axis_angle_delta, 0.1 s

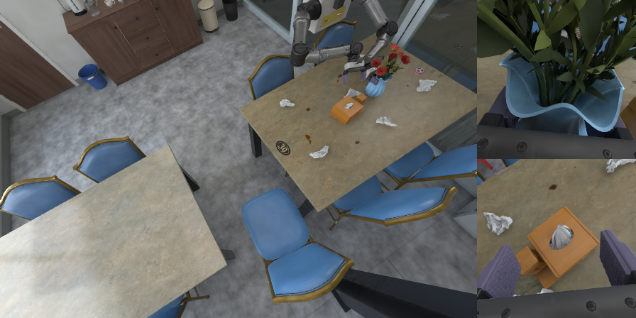R 593 -259 254, 71 -34 -61, -43 -90 0, 94. L 633 -11 140, 100 -9 -4, -9 -100 0, 68. Base. Camera 1119 -1264 1248, -42 12 -90, 50 85 -13

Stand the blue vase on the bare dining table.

right position: 0.0 0.0 0.0
left position: 0.4 1.9 2.3; rotation: 0.08 -0.07 0.99 3.7; gripper: 5.8
base: 0.0 0.0 0.0
